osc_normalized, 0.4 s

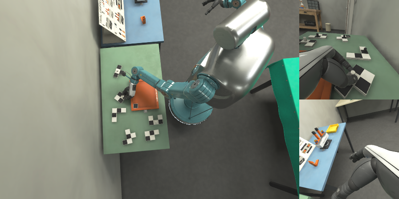R 319 -371 247, 51 63 -59, 54 -77 -35, 96, tips 15 -12 123, 21 106 124, 4 106 125. L 458 425 27, 42 60 -68, 82 -57 0, 5, tips 16 -31 124, 16 -58 126, 6 -44 74. Base. Camera 97 578 1399, 14 -17 -98, -82 -58 -1

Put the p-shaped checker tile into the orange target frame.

[0.000, 0.000, 0.000, 0.000, 0.000, 0.000, -1.00, 0.000, 0.000, 0.000, 0.000, 0.000, 0.000, 0.000, 0.000, 0.000, 0.000, 0.000, 0.000, 0.000, 0.000, 0.000, 1.00, 0.000, -0.028, -0.010, 0.005, 0.032, -0.014, 0.000, 0.000, -0.013, 0.000, 0.000, 0.000]
